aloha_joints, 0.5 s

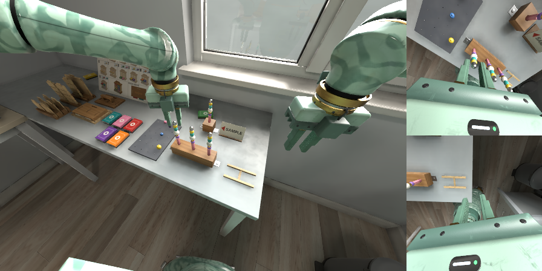R joints 136 47 -108 121 -100 101 -142, 440 -188 212, 0 0 -100, 0 -100 0, 26. L joints 136 30 -123 101 138 -84 93, 529 156 166, 1 0 -100, 17 -98 0, 22. Torso joints 206. Base. Camera 205 11 476, 66 9 -74, 14 -99 0
[2.367, 0.531, -2.138, 1.756, 2.416, -1.471, 1.623, 0.20, 2.376, 0.812, -1.884, 2.106, -1.744, 1.770, -2.473, 0.24, 0.206, 0.000, 0.000, 0.000]

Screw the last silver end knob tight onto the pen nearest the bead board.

[2.366, 0.535, -2.138, 1.755, 2.416, -1.473, 1.619, 0.07, 2.376, 0.812, -1.883, 2.106, -1.743, 1.770, -2.473, 0.24, 0.206, 0.000, 0.000, 0.000]
